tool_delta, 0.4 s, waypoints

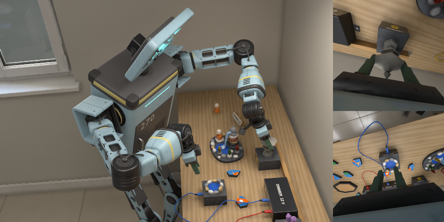R 5 1204 1191, 26 97 0, -1 0 100, 30. L 344 1261 1384, 39 92 0, -2 0 100, 67. Base. Camera 1398, -6 60 80, 99 10 0

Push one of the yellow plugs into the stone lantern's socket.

R501500500 L501500502500500500528 B500500500
